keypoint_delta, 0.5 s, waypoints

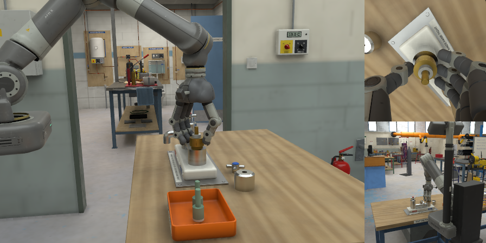R 38 225 935, 0 100 0, -84 0 53, 40, tips 0 -33 177, 30 31 178, 0 30 179, -30 31 178. Camera 349, 0 19 98, 100 3 0

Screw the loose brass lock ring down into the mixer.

R501502500517499490483499510t500490499i500500500m500509500r500500500
